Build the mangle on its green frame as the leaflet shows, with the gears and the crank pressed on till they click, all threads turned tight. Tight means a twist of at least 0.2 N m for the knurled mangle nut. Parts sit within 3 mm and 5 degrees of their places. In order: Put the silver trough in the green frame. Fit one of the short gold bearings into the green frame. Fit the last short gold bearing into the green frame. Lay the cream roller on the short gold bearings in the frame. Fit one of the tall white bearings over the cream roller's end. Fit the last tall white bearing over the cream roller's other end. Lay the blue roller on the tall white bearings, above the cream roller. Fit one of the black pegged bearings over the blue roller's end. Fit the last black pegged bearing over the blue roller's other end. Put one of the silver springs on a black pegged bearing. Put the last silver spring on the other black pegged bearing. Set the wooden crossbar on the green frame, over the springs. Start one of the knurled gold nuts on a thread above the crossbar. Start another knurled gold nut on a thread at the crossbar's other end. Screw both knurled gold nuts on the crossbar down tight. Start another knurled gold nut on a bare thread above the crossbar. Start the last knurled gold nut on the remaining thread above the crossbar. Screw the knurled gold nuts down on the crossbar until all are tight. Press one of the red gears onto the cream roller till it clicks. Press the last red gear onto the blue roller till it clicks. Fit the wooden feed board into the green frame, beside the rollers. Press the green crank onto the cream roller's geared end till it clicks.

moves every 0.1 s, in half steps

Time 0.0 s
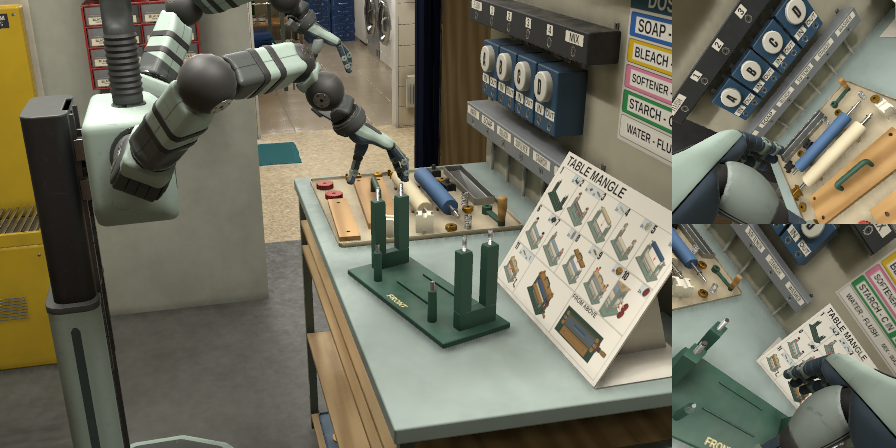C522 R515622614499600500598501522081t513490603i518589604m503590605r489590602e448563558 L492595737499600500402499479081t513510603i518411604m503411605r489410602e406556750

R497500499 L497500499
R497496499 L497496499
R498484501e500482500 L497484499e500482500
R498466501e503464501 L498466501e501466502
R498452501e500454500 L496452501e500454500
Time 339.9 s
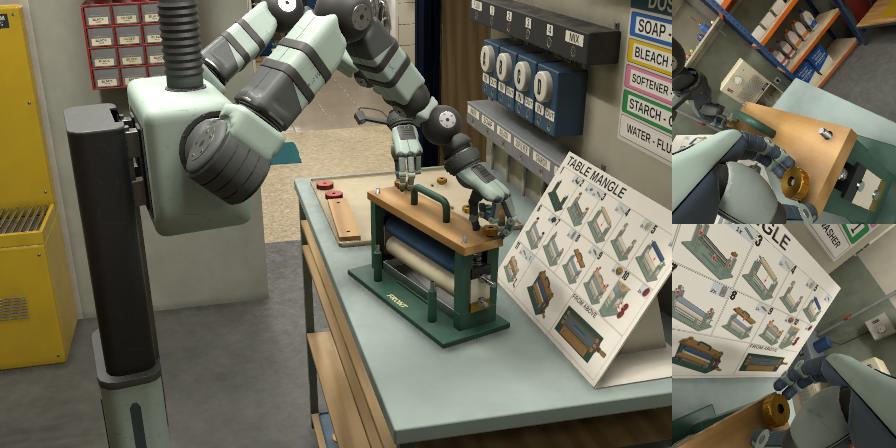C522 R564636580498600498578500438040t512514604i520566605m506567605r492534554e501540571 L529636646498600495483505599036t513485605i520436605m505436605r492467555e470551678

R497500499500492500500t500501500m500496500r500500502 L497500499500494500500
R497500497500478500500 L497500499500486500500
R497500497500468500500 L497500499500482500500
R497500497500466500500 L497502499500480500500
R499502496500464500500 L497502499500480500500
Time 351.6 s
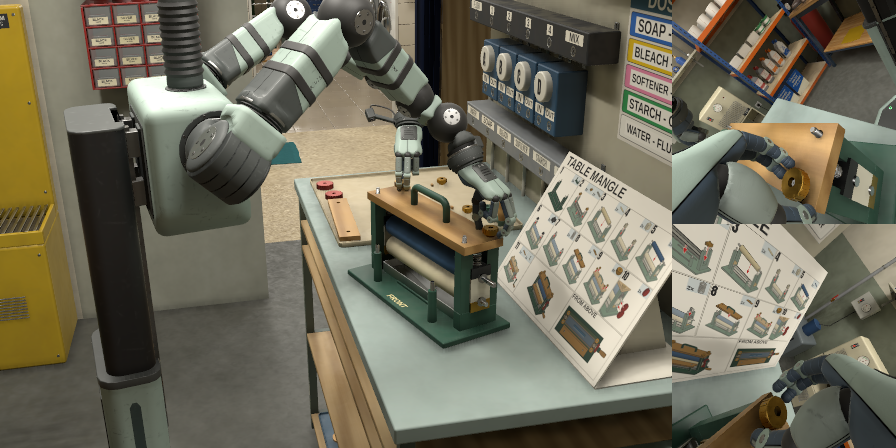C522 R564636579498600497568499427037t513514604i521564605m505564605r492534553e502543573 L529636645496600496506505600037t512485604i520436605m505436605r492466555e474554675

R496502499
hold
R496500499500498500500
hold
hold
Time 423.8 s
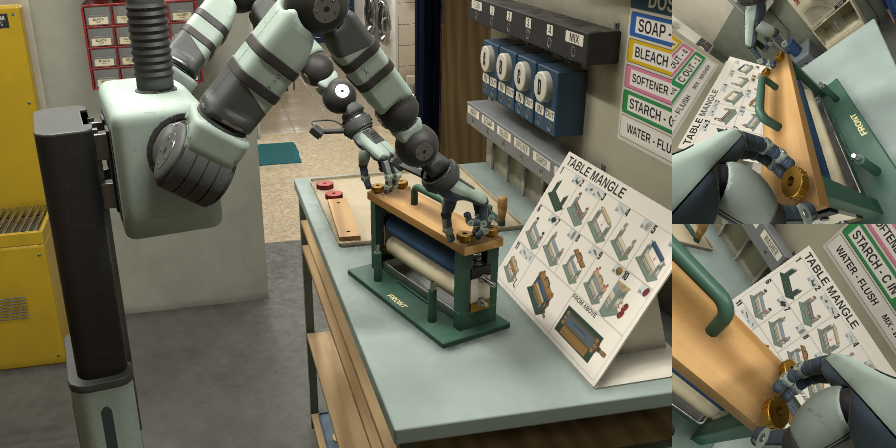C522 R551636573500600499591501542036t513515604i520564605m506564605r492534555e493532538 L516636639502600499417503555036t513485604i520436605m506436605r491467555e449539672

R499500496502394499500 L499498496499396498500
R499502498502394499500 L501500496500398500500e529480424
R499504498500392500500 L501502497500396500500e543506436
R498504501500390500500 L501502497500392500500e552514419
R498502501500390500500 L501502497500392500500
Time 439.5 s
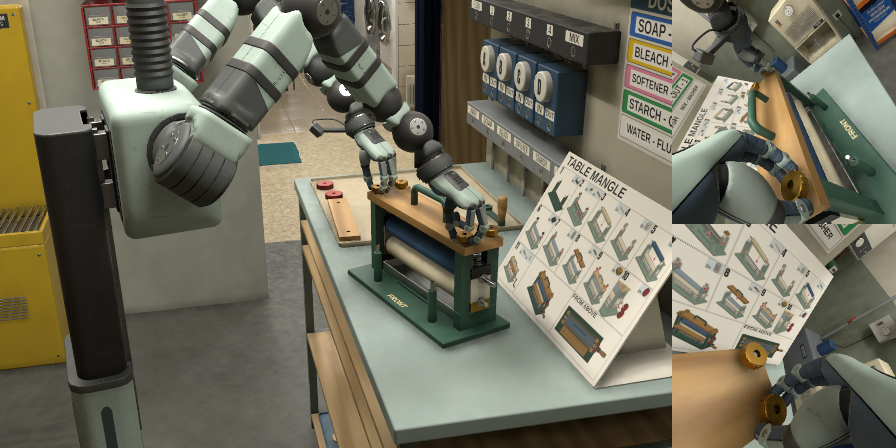C522 R551636572500600500582500443024t512520604i520556606m506557605r492534555e489537565 L516636639503600499433503574023t512479605i520444606m505444606r491466555e450541674

Rt500504500i500499499m500495500 Lt500495500i500501500m500502500
Rt500501500i499497499m500499500 Lt501496499i500504499m500503498
Rt501509498i499493498m500496498r500500499 Lt501488497i499507498m500507497r500500498
Rt501516495i498489497m499493496r500500497 Lt502481493i498512496m500511495
R496502499500502500500t501515496 L497502499500510500500t502479493i498512496m499511495r500500497
R496502499498514501500t501515496i498489497m500493497 L496502499500546500500t502479493i498513496m499512495
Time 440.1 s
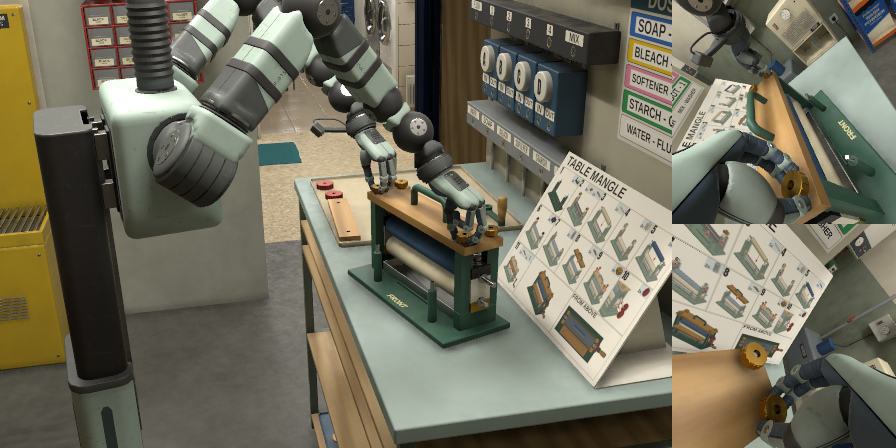C522 R551636572500600500581500441019t512523604i520555606m505554604r492534553e489537565 L516636639503600498438503578018t512477604i520446606m505447605r491466553e450541674

R497500499498526501500r500500498 L496502501500584500500m499511496r500500498
R497500499498532501500t502516495i498488497m500493498r500500498 L498502501500604500500r500500498
R496502499500534500500t502514496i498489497m500494498r500500498 L498502501502606499500r500500498
R496502499500534500500t503514496r500500498 L496502501502606499500
R497502499500530500500r500500498 L496504501500596500500r500499498
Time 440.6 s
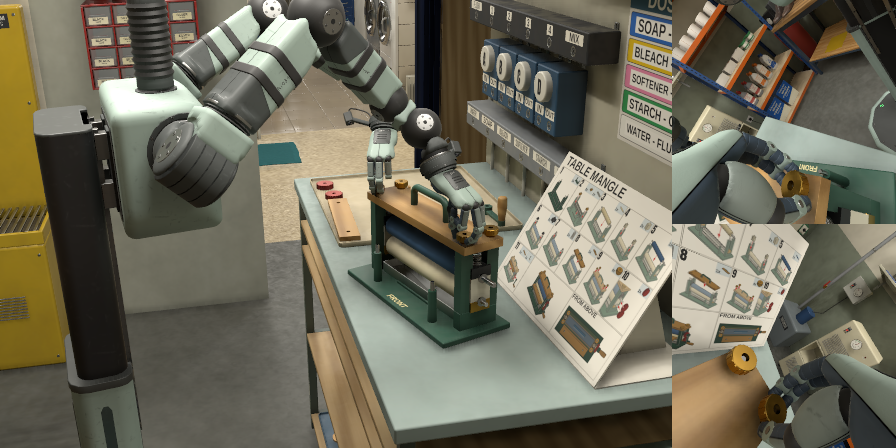C522 R551636572499600499560500420018t511523604i520554606m505553605r492534550e490541569 L516636639501600496527504596018t512477604i520445606m504447605r491466550e463552670

R497502499498518501500t504514496r500501498 L496504501500558500500
Rt504517495i498489496m499494498r500501498
Rt505516495 Lr500499498
Rt504515496i498490497m500495498r500501499
Rt503511497i499493498m500497499 Lt501485495i499510497m500507497
Rt500503500i500498500m500499500 Lt500496499i500503499m500502499r500500501
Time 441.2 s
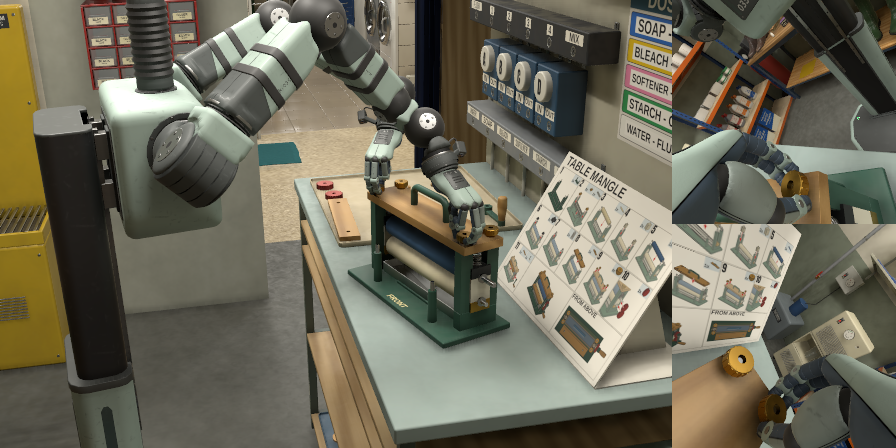C522 R551636572499600498556499417020t511521604i521555606m505553605r492535547e491543571 L516636639500600496542504590020t513478604i520445606m504446606r491464548e467556667

Rt499500500i500501500m500501500r500499501 Lt500501500i500499500m500499500
Rt500499500 Lr500501501
Rm500501500 Lt500501500i500499500m500499500
Rt500499500i500501500m500501500 L498502501500500500500
Rt500497500i500503500m500504500 Lt500503500i500497500m500497500
R498500501t501493500i499509499m500508500r500500502 Lt500506500i500493499m500492499r500500503
Rm500508500r500500504 Lt500506500i500492499m501490499r500501505
Rt501497500i500505499r500499505 Li500495500m501493500
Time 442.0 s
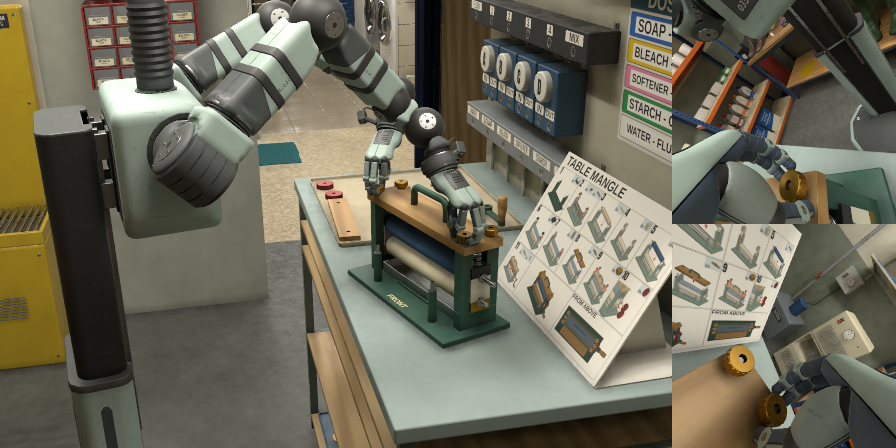C522 R551636572499600498556499417034t512515604i520563605m505561605r492534550e491543571 L516636639500600496542504590033t512483604i520437605m504438605r491466551e467556667

Rt501500500i500501500r500500504 Lt500503500i500499500m501498500r500501504
Rr500500503 Lt500502500
R497502499502492499500 L497500499500492500500t500501500
R497502499502460499500 L497500499500462500500m500501500
R497500499500426500500r500500501 L497500499500430500500
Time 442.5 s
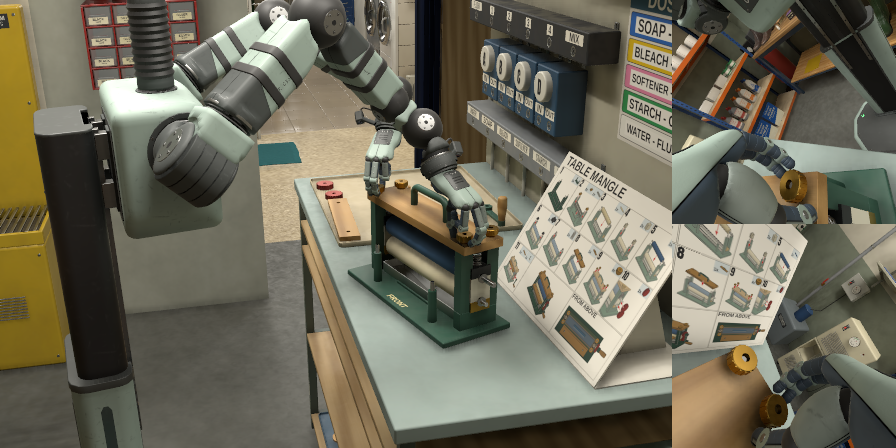C522 R552637572499600499566500425036t512515604i520564605m505563605r492534555e490541569 L516636639500600496532504595037t512486604i520436605m505436605r491467555e465554668

R496498499499410498500 L497500499500416500500
R496498499501408497500 L498500501500414500500
R499500498502408499500 L500500500500416500500e453468525
R502502499502408499500 L500500500500416500500
R500502500500408500500 L499500498500416500500t500499500
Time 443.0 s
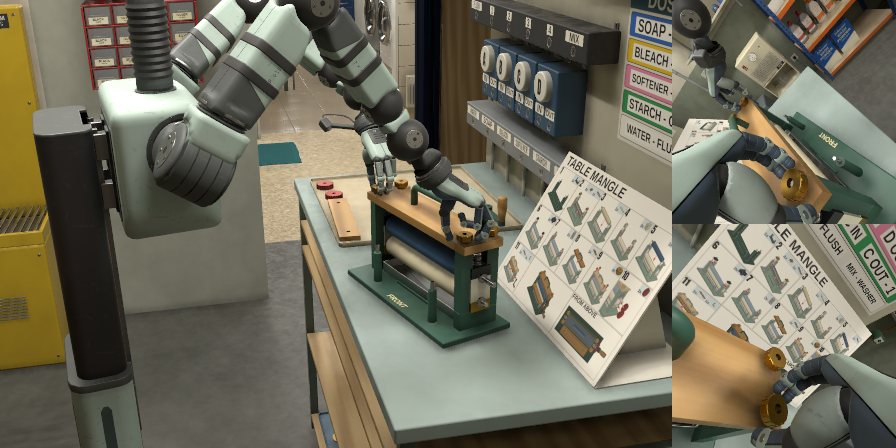C522 R551636573500600499600500491036t512515604i520564605m505563605r492534556e489532553 L516636639502600497463503593037t512486604i520436605m505436605r491467555e453544674

R497500499500418500500 L499500498499422498500
R499500496502450499500 L499500498499454498500
L498500501500484500500
R500502500500496500500 L499502503500498500500
hold
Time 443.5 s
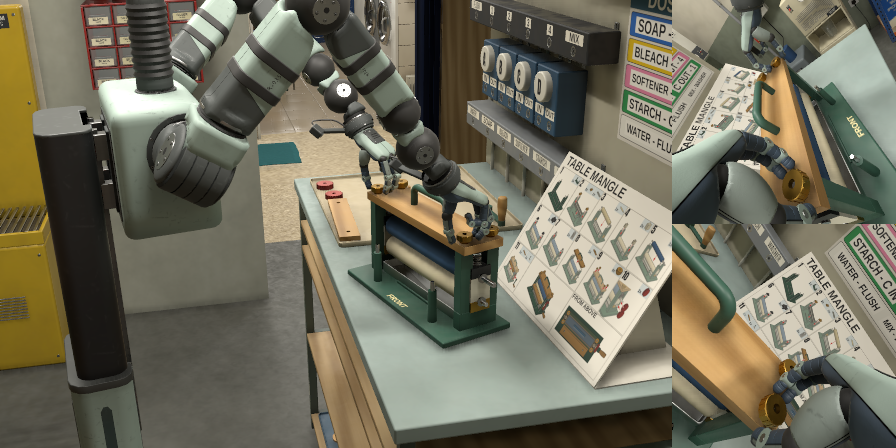C522 R552636572501600500593499538036t512515604i520564605m505563605r492534556e492532540 L516636639503600499426503567036t512485604i520436605m505436605r491467555e449540674

hold
Rt500502500i500498500m500499500 Lt500498500i500502500m500502500
R497500499t500505500i500495500m500496500 Lt500495500i500505500m500505500
hold
Rt500504500i500495500m500496500 Lt500496500i500505500m500505500
